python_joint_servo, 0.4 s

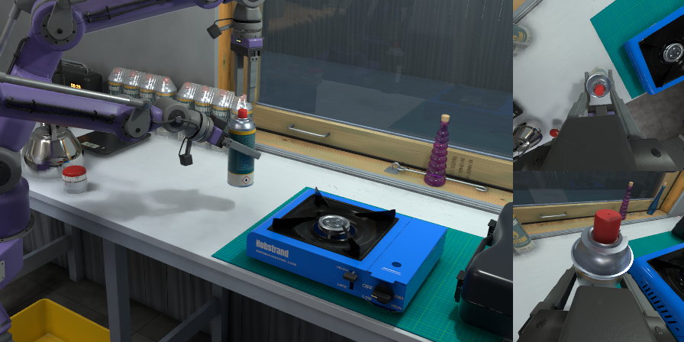R joints -66 48 105 -11 26 3, 322 613 957, 37 78 -50, 90 -43 0, 67. L joints 53 22 72 7 85 10, 316 603 1099, 0 0 -100, 90 -43 0, 44. Torso joints 263. Camera 1064 -556 1503, -48 78 -40, 84 53 4
right.servo_j([-1.144, 0.845, 1.832, -0.190, 0.462, 0.053])
right.gripper.move(0.067)
left.servo_j([0.933, 0.388, 1.253, 0.125, 1.480, 0.182])
left.gripper.move(0.044)
torso.move(0.263)

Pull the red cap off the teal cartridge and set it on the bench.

right.servo_j([-1.144, 0.843, 1.832, -0.190, 0.462, 0.053])
right.gripper.move(0.057)
left.servo_j([0.919, 0.354, 1.382, 0.123, 1.478, 0.196])
